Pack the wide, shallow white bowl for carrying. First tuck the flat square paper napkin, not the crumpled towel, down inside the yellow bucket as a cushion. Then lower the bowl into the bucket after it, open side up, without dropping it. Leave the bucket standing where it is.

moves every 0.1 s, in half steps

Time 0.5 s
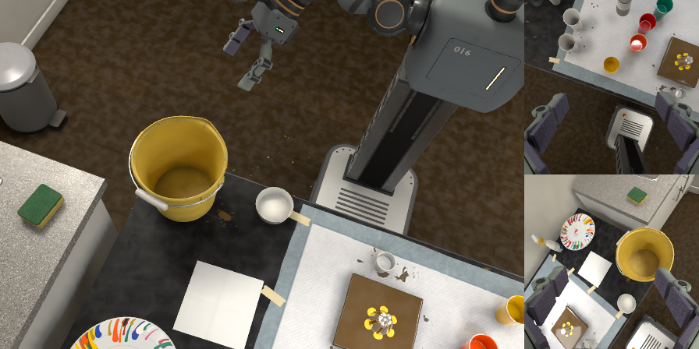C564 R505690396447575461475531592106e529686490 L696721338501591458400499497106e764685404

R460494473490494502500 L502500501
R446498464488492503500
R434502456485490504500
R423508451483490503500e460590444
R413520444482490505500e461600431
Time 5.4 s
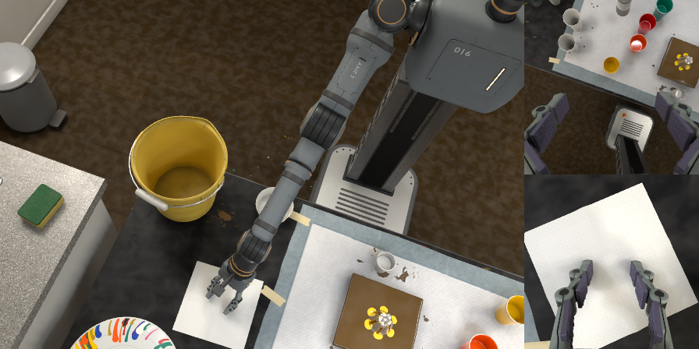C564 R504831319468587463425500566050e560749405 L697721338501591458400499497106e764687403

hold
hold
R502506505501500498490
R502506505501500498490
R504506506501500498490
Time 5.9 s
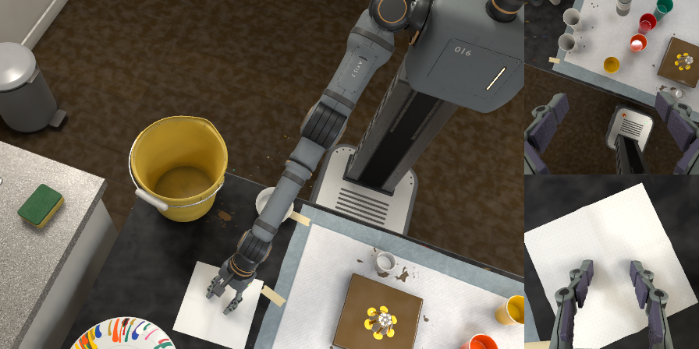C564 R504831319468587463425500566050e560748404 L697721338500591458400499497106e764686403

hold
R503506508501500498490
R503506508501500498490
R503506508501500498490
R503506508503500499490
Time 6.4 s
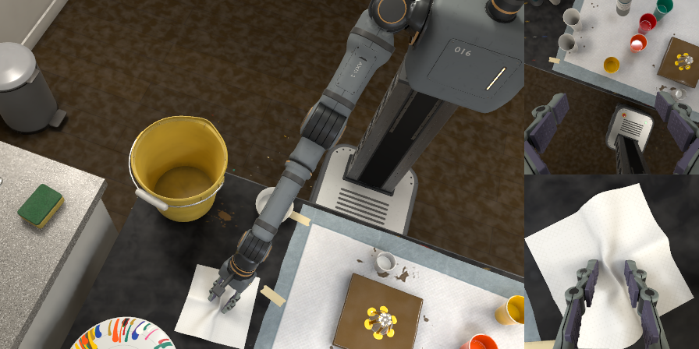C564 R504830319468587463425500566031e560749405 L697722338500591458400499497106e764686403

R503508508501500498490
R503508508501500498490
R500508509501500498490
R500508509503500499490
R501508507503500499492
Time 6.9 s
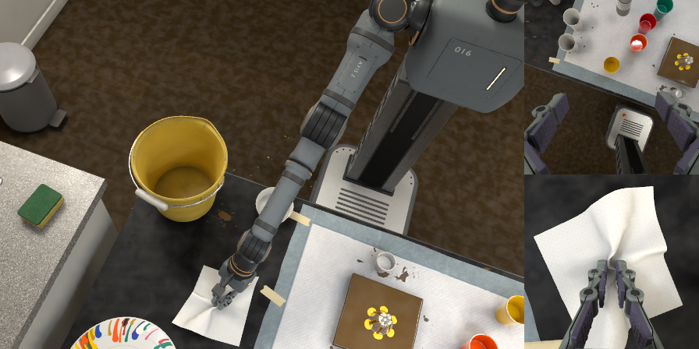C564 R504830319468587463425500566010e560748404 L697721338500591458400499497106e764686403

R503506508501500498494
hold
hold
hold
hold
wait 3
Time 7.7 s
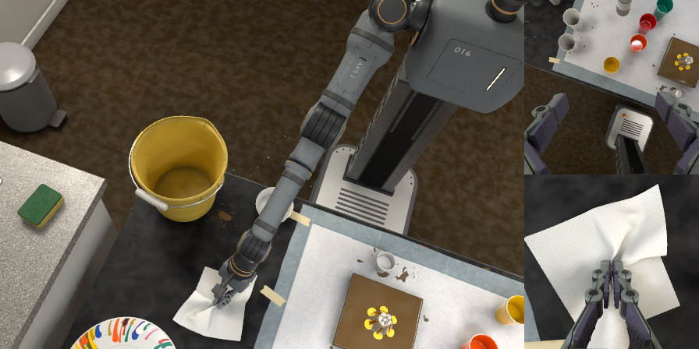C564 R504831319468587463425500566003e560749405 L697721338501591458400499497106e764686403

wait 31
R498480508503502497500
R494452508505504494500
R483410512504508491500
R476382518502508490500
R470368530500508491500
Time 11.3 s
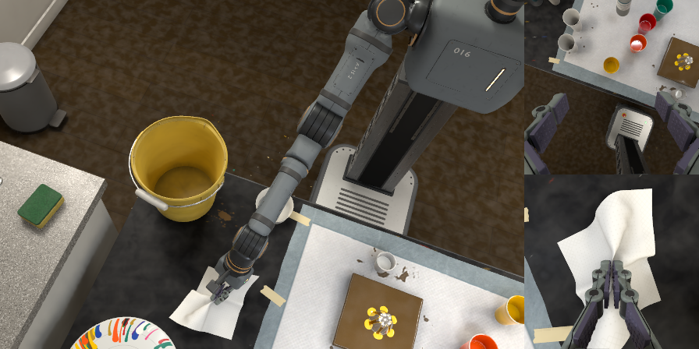C564 R502819320471589466427502568002e559753409 L696722338501591458400499497106e764686403

R467366538499506493500
R463368547
R461370550499504497500
R463372556498504499500
R465372556
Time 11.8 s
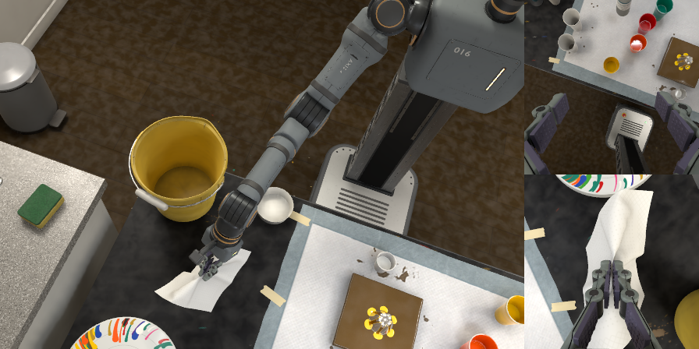C564 R495794328472590466429505571002e551755418 L696721338501591458400499497106e764687403

R467372562498502499500
R468372564498502499500
R470376570499504502500
R470378574499504502500
R469384581
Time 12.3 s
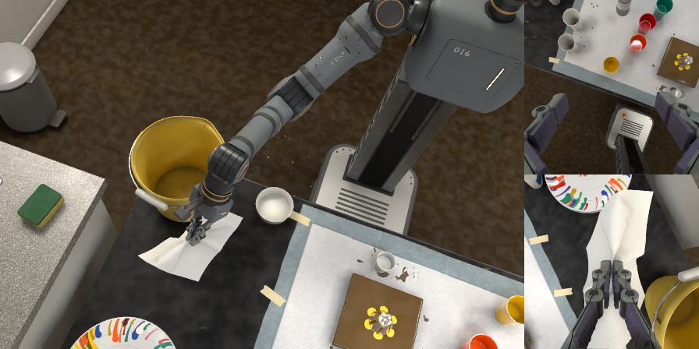C564 R488768341471589465431506572002e540750426 L696721338501591458400499497106e764686403

R469388587502504501500
R468398598504504500500
R469412609508506497500
R468440622512506492500
R469472629518506491500
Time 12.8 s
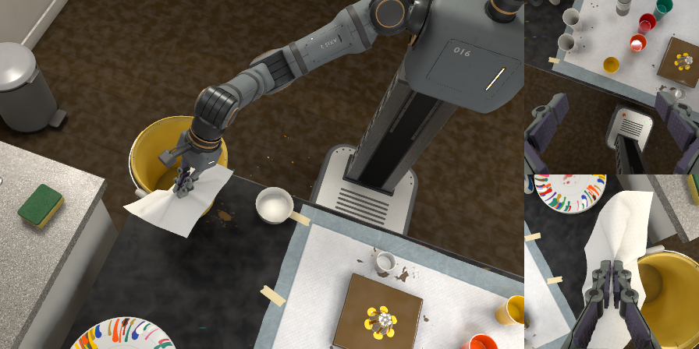C564 R480745363470590469434504575002e529741439 L696721338501591458400499497106e764687403

R471514625523508489500
R476546613524508487500
R485558584522506486500
R492552556516504490500
R499532530510502493500
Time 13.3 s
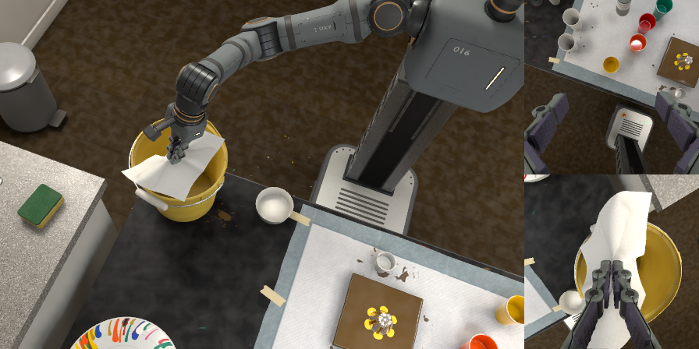C564 R475753384477596484438498578002e523735456 L696721338501591458400499497106e764686403

hold
hold
R503498503
hold
hold
hold
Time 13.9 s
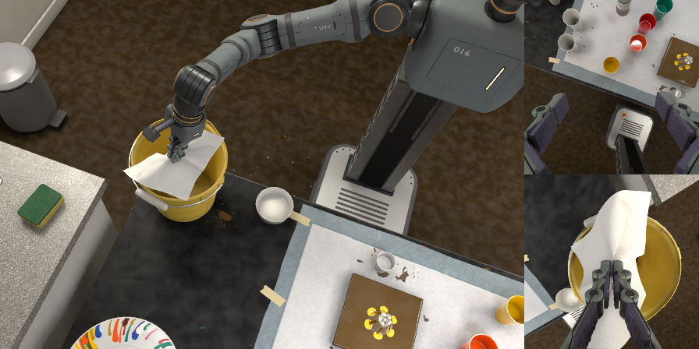C564 R475755386478597486438497578002e523734458 L696721338501591458400499497106e764686403

R501528512504502495500
R499562522506502492500
R500600529508504488500
R498618528508504488500
R502628525506504487500
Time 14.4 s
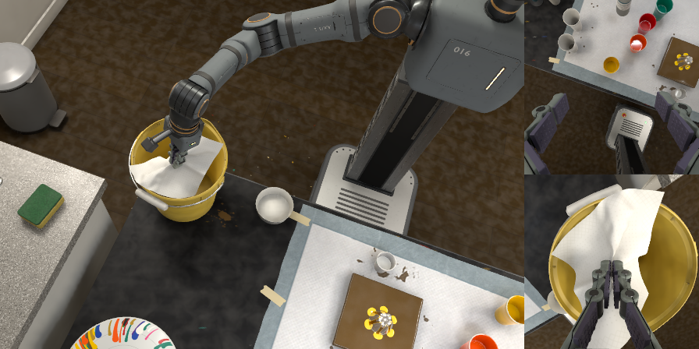C564 R474772390484598491439497580002e524737461 L696721338501591458400499497106e764687403

R504630520503504488500
R507630519501504489500
R509630518501504489500
R511630518500504491500
R512628517497504492500
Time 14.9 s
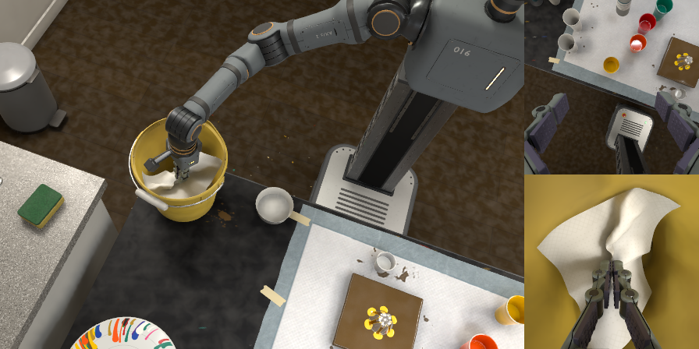C564 R475801393493599493442502581002e529746462 L696721338501591458400499497106e764686403

R511618514496504494500
R512604512495504496500
R511584510497504497500
R509568509496504498500
R507556508
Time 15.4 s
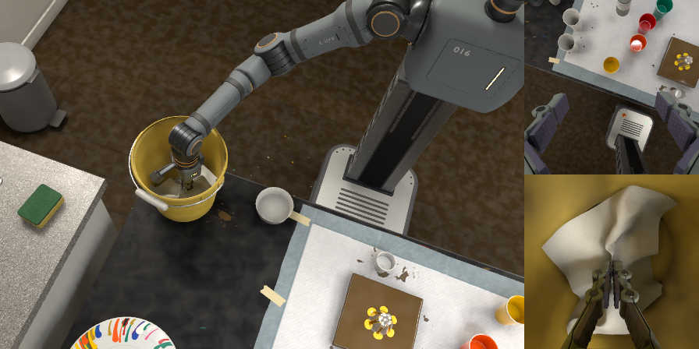C564 R477822395496599490444506583002e534753460 L696721338501591458400499497106e764686403

R506548505498502499500
R505530504498502499500
hold
R501500503
hold
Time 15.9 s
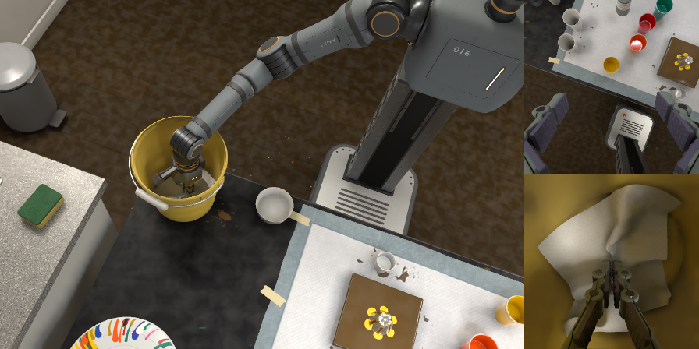C564 R478827396497599490445507583002e535756460 L696721338501591458400499497106e764686403

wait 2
R502498501500500500540
R502498501500500500540
R502498501500500500540
R502498501500500500540
R501498503500500500540
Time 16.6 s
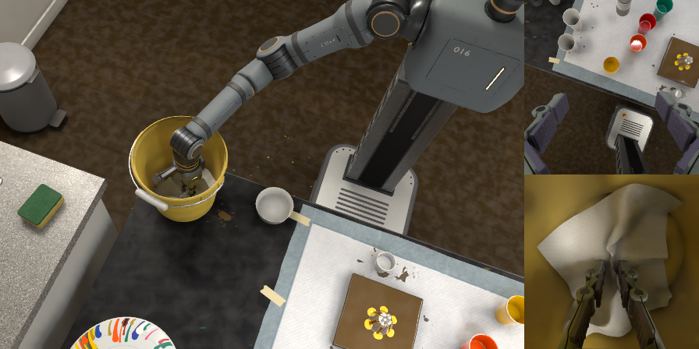C564 R478827396497599490445507583024e535756459 L696721338501591458400499497106e764686403

R501498503500500500536
hold
hold
R502496501
hold
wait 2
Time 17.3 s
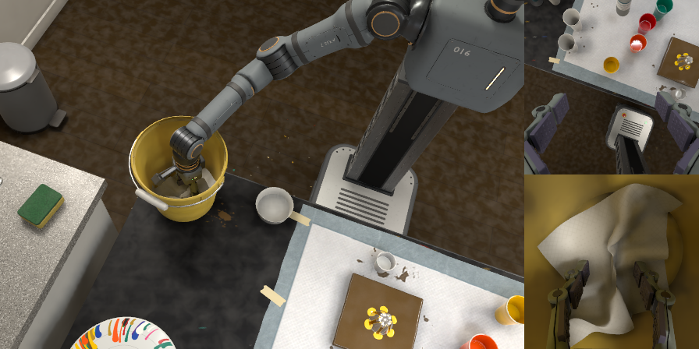C564 R478827396497599490445507583060e535756459 L696721338501591458400500497106e764686403

hold
hold
R502498501
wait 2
R502472501502498501500
R502442501503496503500
R503404499505494504500
R507382499505494504500
R512366497505494504500
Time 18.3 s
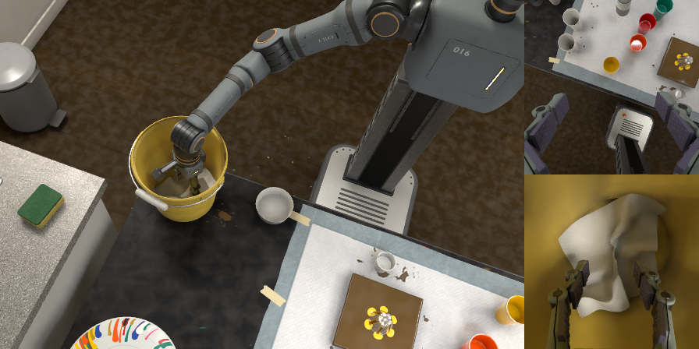C564 R478814395495600492443504582060e532751463 L696721338501591458400500497106e764686403

R516358494506494507500
R521358492506492507500
R527358490505492509500
R539364487503492508500
R551368484502492510500
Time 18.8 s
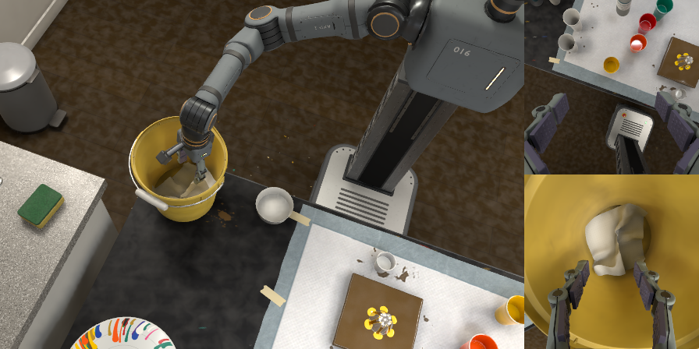C564 R482785393488599494438497579060e525738469 L696721338501591458400500497106e764686403

R574384479499490511500
R595400476499486511500
R616432474498484510500
R629460474497484507500
R634496478493484506500
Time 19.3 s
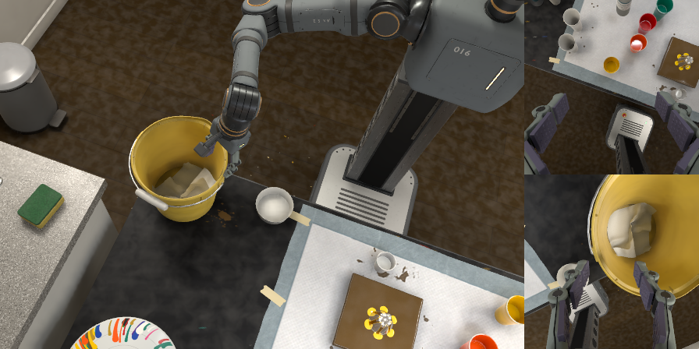C564 R502766388480598492432492573060e523731470 L696721338501591458400500497106e764686403

R631526484493484501500
R616562497496486498500
R598590508498488495500
R570614519502490492500
R550626525502490490500
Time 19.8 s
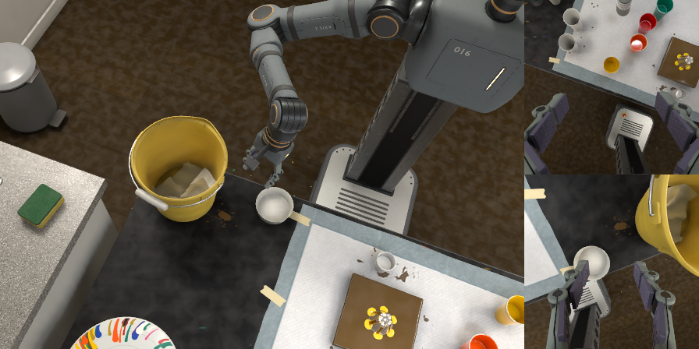C564 R526779387481597488425494566060e528742473 L697722338501591458400500497106e764686403

R530632531505492489500
R520634533505494489500
R513630535505496489500
R510622531505496489500
R506600525502498490500
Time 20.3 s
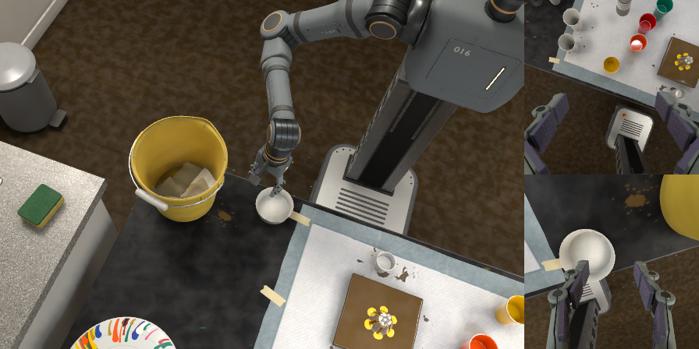C564 R530805393489599491422497562060e539755480 L696721338501591458400499497106e764686403

R503574517502498492500
R502542510
R501518503499500497500
hold
hold
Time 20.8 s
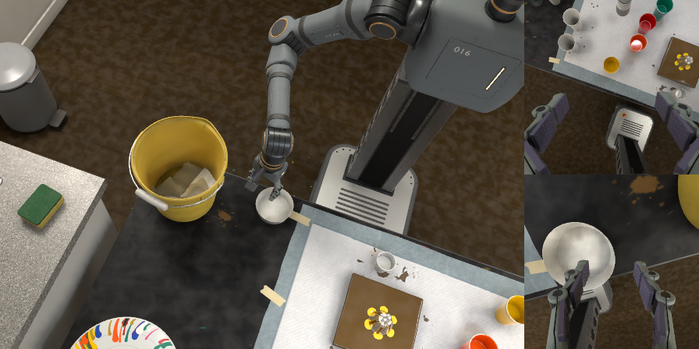C564 R531818395494599491421500561060e544760481 L697722338501591458400499497106e764686403

hold
R499516502
R499534502
R499548502
R497544501 L501498503
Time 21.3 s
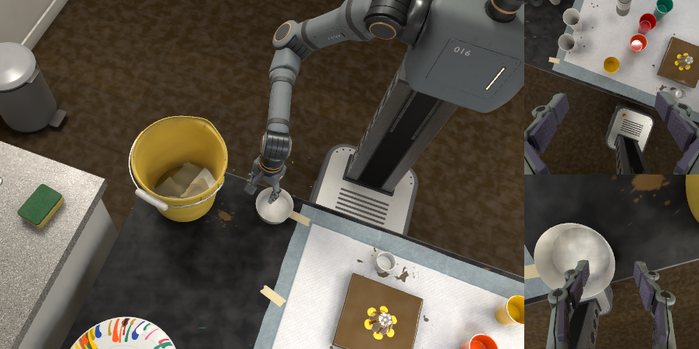C564 R531824395494599492421500561060e547763480 L697721338501591458400499497106e764686403

R499528502
R499512502
hold
hold
R499498502500500500460
R501498503500500500460
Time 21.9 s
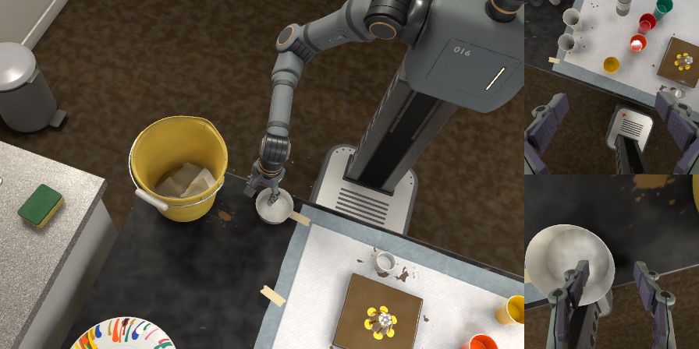C564 R530827395494599491421500561060e549765480 L696721338501591458400499497106e764686404

R501498503500500500460
R501498503500500500460
R499498502500500500460
R499498502500500500463
hold
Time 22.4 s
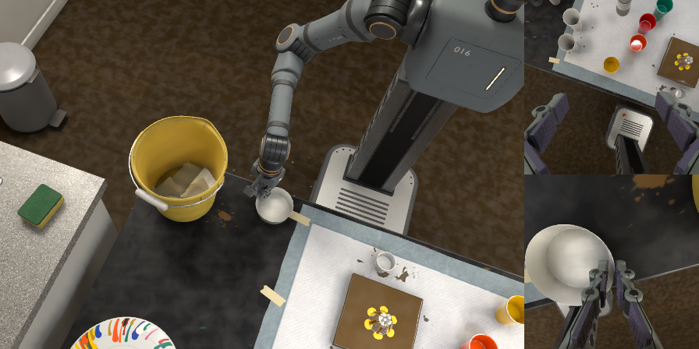C564 R530827395494599492421500561006e549765480 L696721338501591458400499497106e764686404

hold
hold
hold
hold
hold
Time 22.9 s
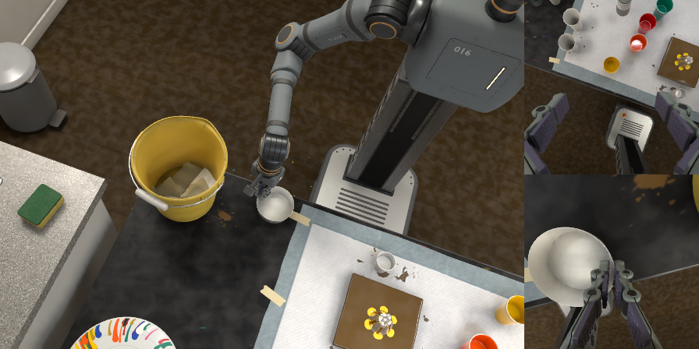C564 R530826395495599491421501561005e549764480 L697721338501591458400499497106e764686404

R498476499
R498446495504500502500
R494408489
R492384483504502502500
R486368478
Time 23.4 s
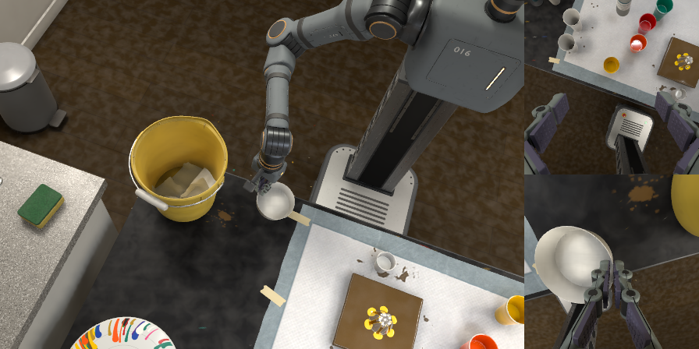C564 R529811393493599492421499561004e542759478 L696721338501591458400499497106e764686404

R482362476503504499500
R478362476501504498500
R473362478
R462364482498506499500
R453368487498508499500
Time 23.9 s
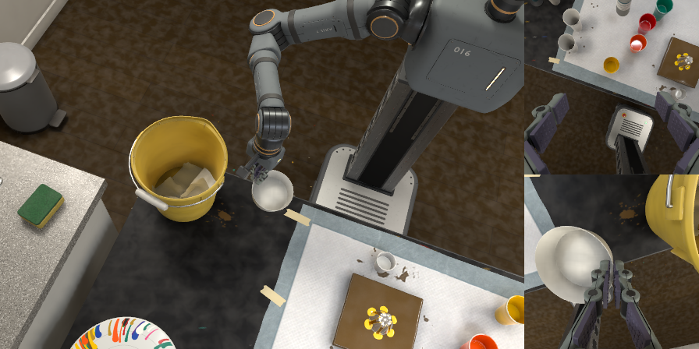C564 R523782387494600493423500564004e529745471 L696721338501591458400499497106e764686404

R435376497500510500500
R419388504500510500500
R400408515500512500500
R385426524500514500500
R375450537500514500500
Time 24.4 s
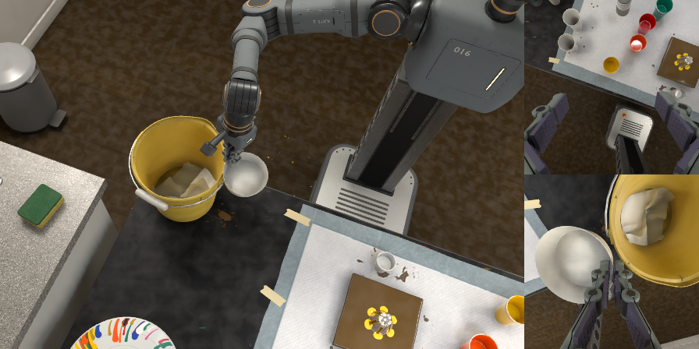C564 R504761389494600493429500570004e523731468 L696721338501591458400499497106e764686404

R372468544499514502500
R376494548501514503500
R386514546501514503500
R412530538501512503500
R438536529
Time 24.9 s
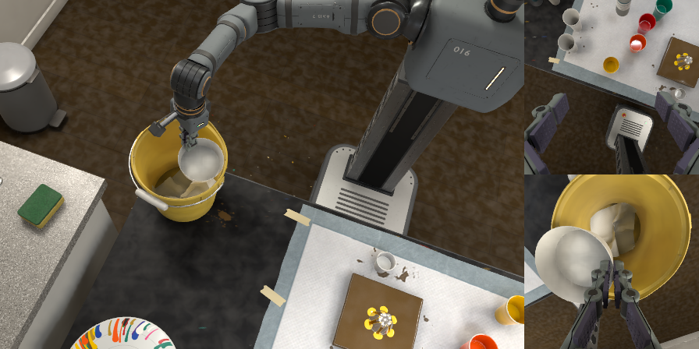C564 R480762398494600494436500577004e521725470 L696721338501591458400499497106e764686404

R467526518
hold
hold
hold
hold
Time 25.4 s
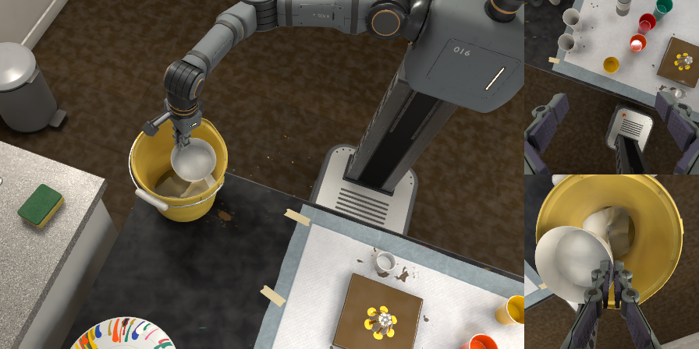C564 R477764399492600495437499577004e521725471 L696721338501591458400499497106e764686404

R490526508500504500500
R480556515
R473592520500506500500
R477610520500504500500
R485622517500504500500
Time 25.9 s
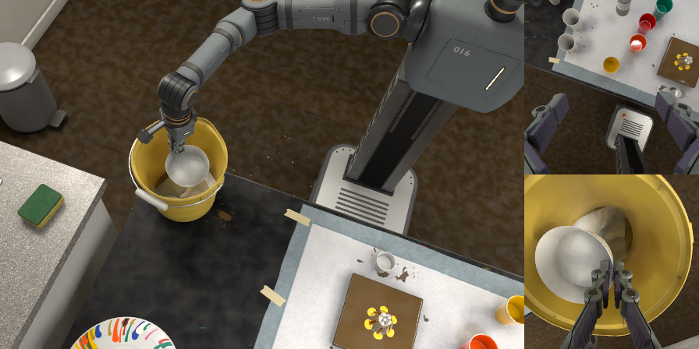C564 R473777401493600495439500579004e522728471 L696721338501591458400499497106e764686404

R495628515499504502500
R500628513
R505626513499504502500
R506614511497504501500
R505600509
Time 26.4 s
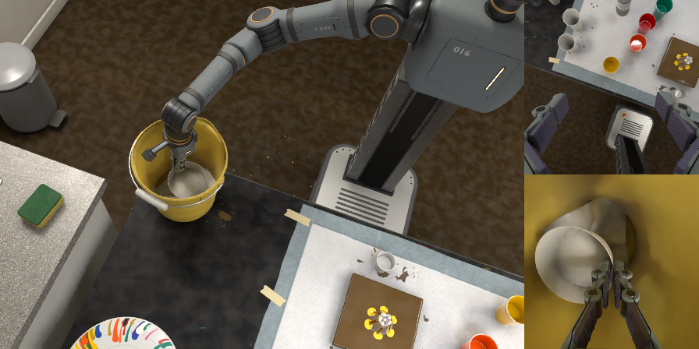C564 R472807404493600495441500581004e527742470 L696721338501591458400499497106e764686404

R504576506499504502500
R505556504
R505542503499502502500
R504538502499502502500
R504536502
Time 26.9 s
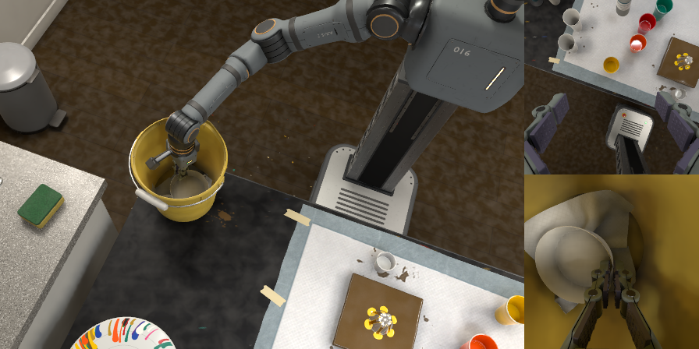C564 R472820405492600495443500582004e531749468 L696721338501591458400499497106e764686404

R501532503499504502500
R502522501
hold
hold
hold
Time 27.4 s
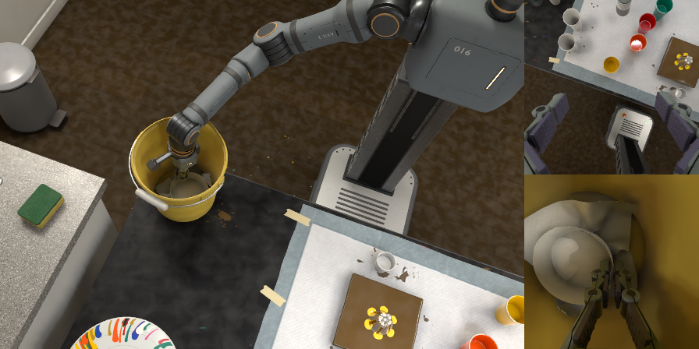C564 R472823405492599493444501583004e532751467 L697721338501591458400499497106e764686404

hold
R502502501502500501534
hold
hold
hold
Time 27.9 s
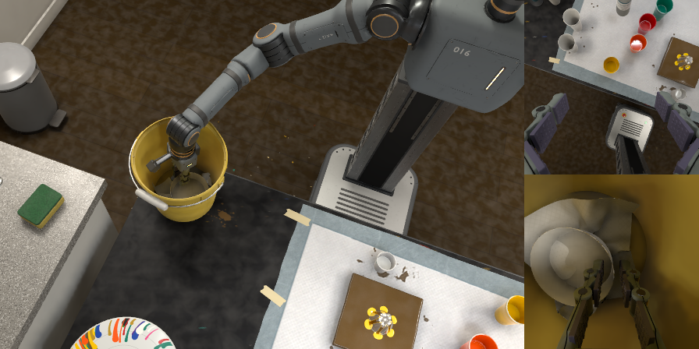C564 R472824405492599494444500583021e532751466 L696721338501591458400500497106e764686404

R504496502
hold
hold
hold
R500486500502498501500
R500468500504498502500
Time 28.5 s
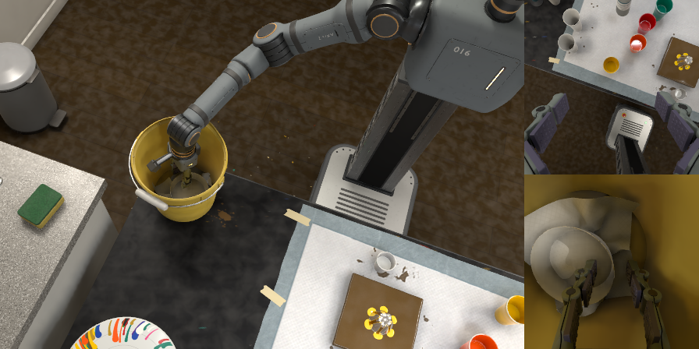C564 R473824405491599494444500583040e532751467 L696721338501591458400499497106e764686404

R498442499505498504500
R496422498505498504500
R494404495505498504500
R491390491506498507500
R490380489506498507500
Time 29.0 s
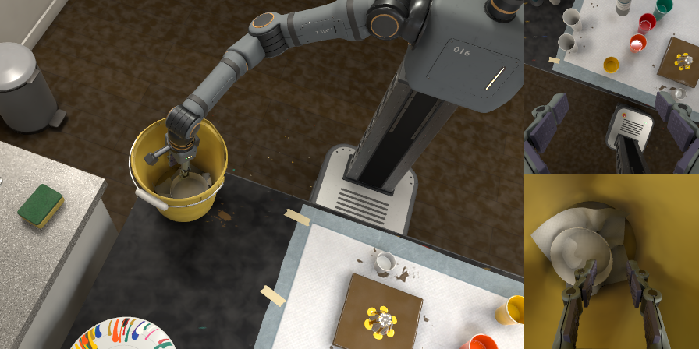C564 R471807404488599497442495582040e528744469 L696721338501591458400500497106e764686404

R491374487505498509500
R494372489503498508500
R495372491502498510500
R496372494502498510500
R498372495501498512500
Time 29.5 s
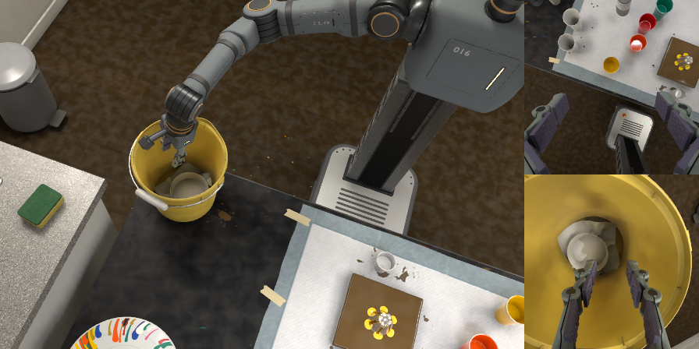C564 R470783401481598500442489581040e523733470 L696721338501591458400500497106e764686404

R499376497499498511500
R503382499499500511500
R504400502498500510500
R504420502498500508500
R503448503
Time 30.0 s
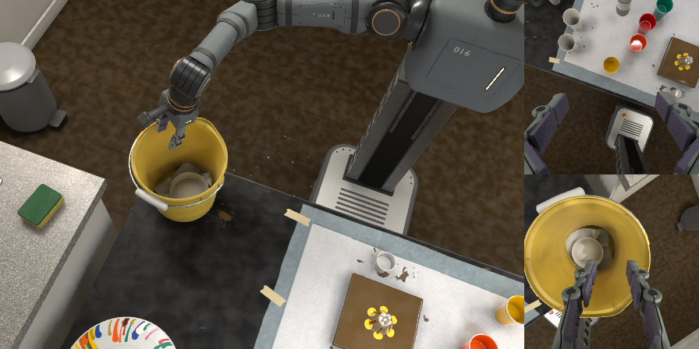C564 R469757400473596499442485580040e521723471 L696721338501591458400500497106e764686404

hold
hold
R501498503
hold
hold
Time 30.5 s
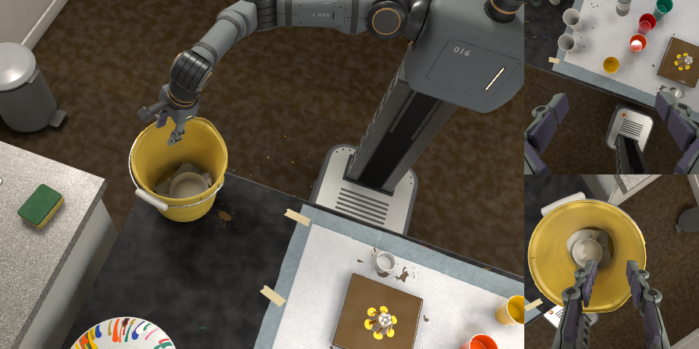C564 R469753400472596499442485580040e521723470 L696721338501591458400500497106e764686404

hold
hold
hold
R505500504
hold
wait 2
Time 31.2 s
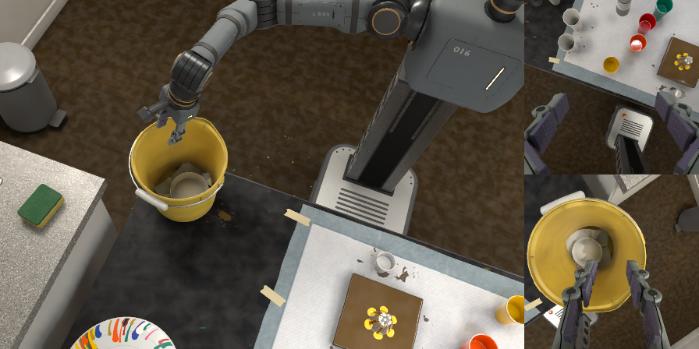C564 R470754400472596499442484580040e521722470 L696721338501591458400500497106e764686404

hold
hold
hold
hold
hold
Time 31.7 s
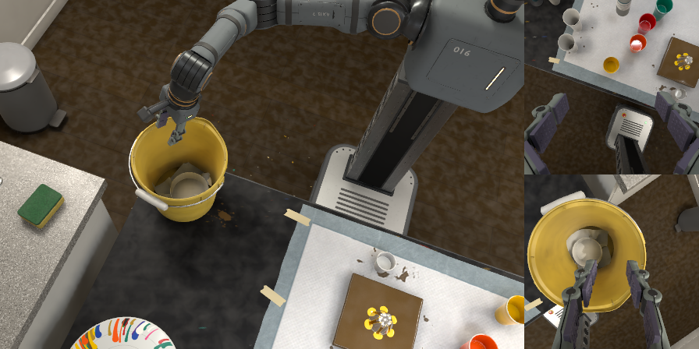C564 R470754400473596499442484580040e521722470 L696721338501591458400500497106e764686404

hold
hold
hold
hold
hold
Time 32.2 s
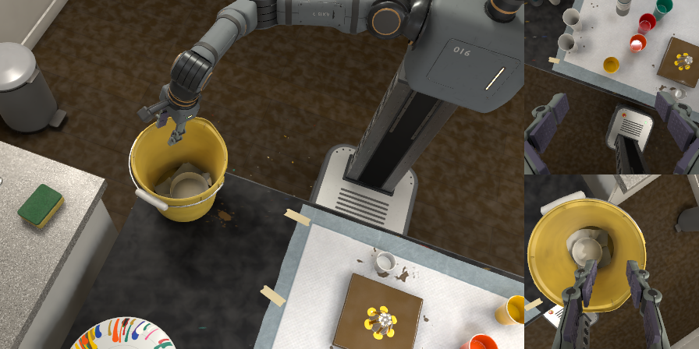C564 R470754400473596499442484580040e521722470 L696721338501591458400500497106e764686404

done
